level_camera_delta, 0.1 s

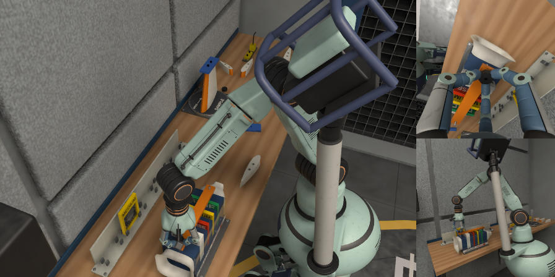R -77 977 609, 0 100 0, -90 0 43, 20, tips 0 -18 144, 16 9 144, -15 9 144. Base. Camera 1148, 0 69 72, 100 0 0

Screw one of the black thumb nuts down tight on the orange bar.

R501499500500554500497t500526484i466480472m534482472 B500500500
